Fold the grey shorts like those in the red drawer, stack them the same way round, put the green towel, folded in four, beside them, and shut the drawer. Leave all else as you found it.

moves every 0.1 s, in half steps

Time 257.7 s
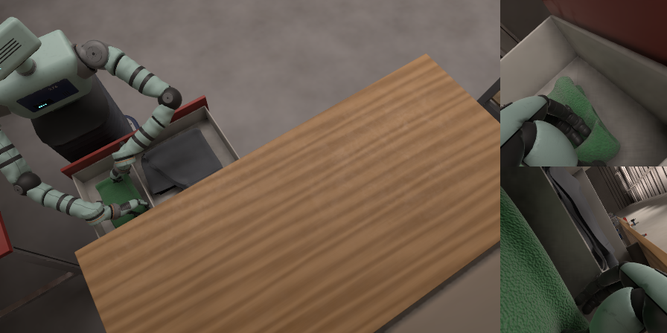C565 R377846356531595495580476555028t512519604i518560605m503559605e279801370 L352846396511597523585479549027t513478604i517437604m503439604e414775447

R500480500t501515498i500496499m500497499 L499484501t500502501i501502501m501503501
R499474501t500500501i500499500m500499500 L499478501t500502501i501500501m500500501
R499468504i500500501 L499472501t501496499i500504499m500502500
R499466504i500501501 L499468501t501488496i500507498m500504499
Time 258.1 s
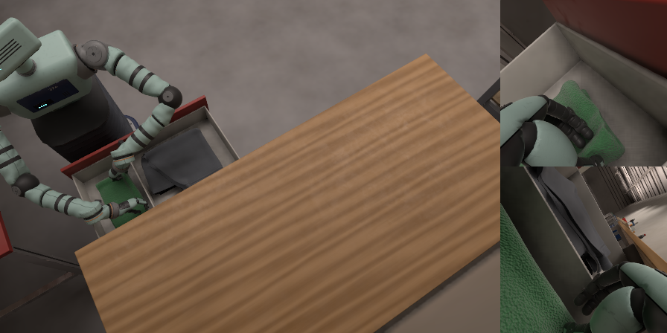C565 R378842356531595495580476555022t513524604i517559605m503558605e278800368 L352842396511597523585479549018t513473603i518442605m503442605e415772447

R497466503499500501500t500496500 L499468501499500501500t501492498i500505499m500503499
R496468504 L497468500t500499500i500500501m500501500
R496468504500500503500 L499468499t499503502i500499501
R494468503499500504500 L499468499499500501500t499503501
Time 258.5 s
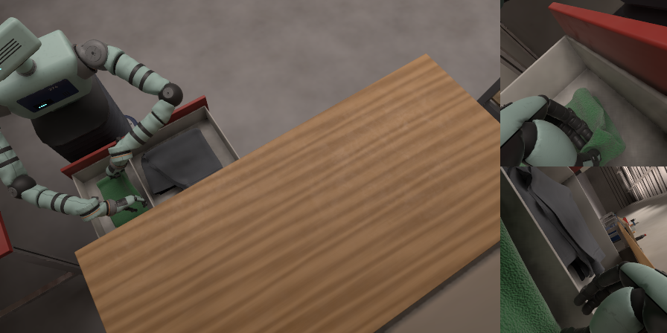C565 R377835357530595495580478555026t513520604i517559605m503558605e277797365 L352836396510597522585480549011t514468602i518444605m504444604e416768447

R494468506499502504500 L497466500t499503501
R494470506499502504500 L497468500500500503500
R494474503497500503500 L499472499t500502501i500499500m500500501
R494480503497500503500 L499478499499500501500
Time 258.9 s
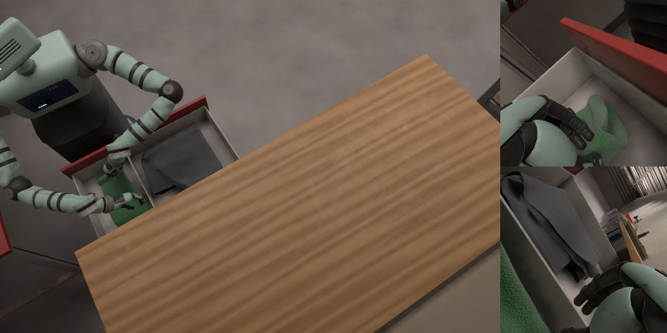C565 R376829357527596493581481555026t513520604i517559605m503558605e276795363 L352829395509597522585482549015t513471604i518444605m504444605e417765447

R494484503 L497484500
R497488503499500501500 L497488500t500507500m500499500
Lt500508500i500498500m500497500
hold
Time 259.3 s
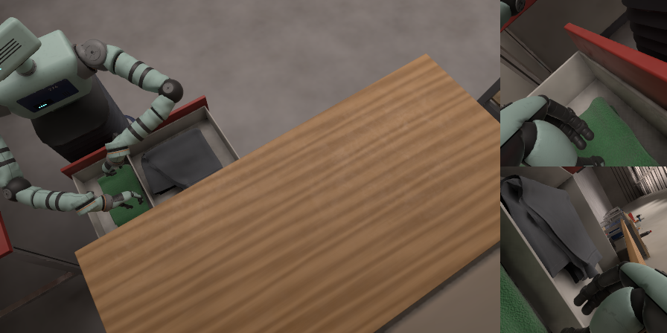C565 R376827357526596491582483555026t513520604i517559605m503558605e276794362 L352827395508597521585482549021t513476604i518443605m503443605e418764447

hold
hold
hold
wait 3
R496486501501502501500 L497488497499498501500
